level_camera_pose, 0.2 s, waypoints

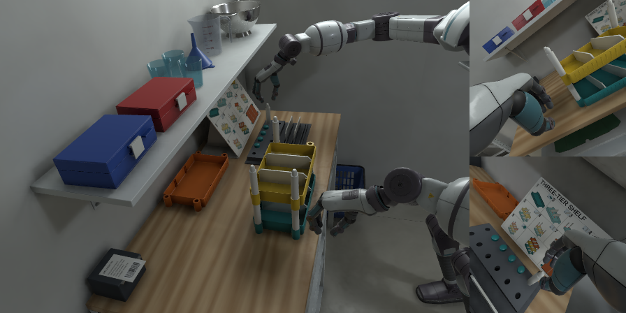R 71 721 1550, 0 100 0, -100 0 -3, 33, tips 21 31 153, 33 85 155, 9 85 154. L 169 731 702, -27 96 8, 92 28 -27, 21, tips 21 -38 153, 33 -78 154, 9 -79 155. Base. Camera 883, -6 55 83, 99 12 0
R518680638500600500400500497033t500500500i500500500m500500500 L542683425473596508592528473021t500500500i500500500m500500500 B500500500

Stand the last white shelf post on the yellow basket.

R518686637500600501400500496033 L542683426473596508592529473022
